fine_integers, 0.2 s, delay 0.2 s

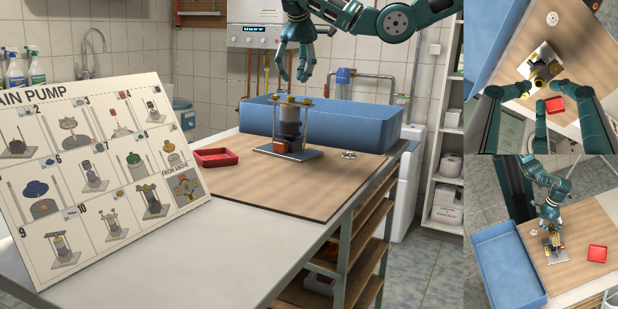R 607 160 232, 0 0 -100, -34 94 0, 35, tips 0 -26 153, 22 13 153, -22 13 153. Base. Camera -130 1160 371, 67 -68 -29, -71 -71 2
60706,16010,23159,5478,-30895,-47,3548,0,-2623,15252,2244,1295,15284,-2250,1299,15285,0,0,0

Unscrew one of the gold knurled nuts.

60167,16026,23473,5487,-30948,-31,3584,0,-2621,15257,2289,1291,15296,-2294,1294,15296,-3845,-4,19
